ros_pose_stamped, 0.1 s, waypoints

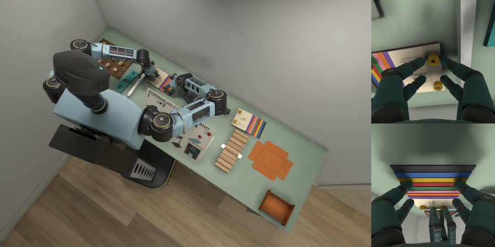R 454 -74 790, 13 56 -82, -98 21 0, 69, tips 18 -42 131, 19 43 131, -19 44 131, -19 -44 131. L 465 56 799, 7 -3 -100, 38 92 0, 25, tips 19 21 131, 19 -21 131, -19 -21 131, -19 21 131. Base. Camera -109 -419 2009, 27 12 -95, 35 -94 -2
right_pose: {position: {x: 0.4537, y: -0.0736, z: 0.7903}, orientation: {x: -0.598, y: 0.742, z: 0.189, w: 0.237}}
right_gripper: {position: 0.0694}
right_thumb: {thumb_x: 0.0182, thumb_y: -0.0424, thumb_z: 0.1314}
right_index: {index_x: 0.0186, index_y: 0.0432, index_z: 0.1305}
right_middle: {middle_x: -0.0186, middle_y: 0.0445, middle_z: 0.1315}
right_ring: {ring_x: -0.0186, ring_y: -0.0445, ring_z: 0.1312}
left_pose: {position: {x: 0.4652, y: 0.0562, z: 0.7994}, orientation: {x: 0.194, y: 0.980, z: -0.010, w: 0.037}}
left_gripper: {position: 0.0254}
left_thumb: {thumb_x: 0.0187, thumb_y: 0.0206, thumb_z: 0.1306}
left_index: {index_x: 0.0186, index_y: -0.0210, index_z: 0.1309}
left_middle: {middle_x: -0.0186, middle_y: -0.0208, middle_z: 0.1307}
left_ring: {ring_x: -0.0186, ring_y: 0.0212, ring_z: 0.1311}
base: {forward: 0.0000, left: 0.0000, turn_left: 0.000}

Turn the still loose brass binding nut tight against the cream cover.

right_pose: {position: {x: 0.4528, y: -0.0737, z: 0.7841}, orientation: {x: -0.597, y: 0.744, z: 0.186, w: 0.234}}
right_gripper: {position: 0.0731}
right_thumb: {thumb_x: 0.0190, thumb_y: -0.0447, thumb_z: 0.1316}
right_index: {index_x: 0.0186, index_y: 0.0450, index_z: 0.1309}
right_middle: {middle_x: -0.0186, middle_y: 0.0449, middle_z: 0.1315}
right_ring: {ring_x: -0.0186, ring_y: -0.0439, ring_z: 0.1312}
left_pose: {position: {x: 0.4674, y: 0.0634, z: 0.7991}, orientation: {x: -0.017, y: 0.999, z: 0.003, w: 0.039}}
left_gripper: {position: 0.0255}
left_index: {index_x: 0.0186, index_y: -0.0209, index_z: 0.1311}
left_middle: {middle_x: -0.0186, middle_y: -0.0205, middle_z: 0.1308}
left_ring: {ring_x: -0.0186, ring_y: 0.0213, ring_z: 0.1310}
base: {forward: -0.0002, left: 0.0003, turn_left: 0.000}
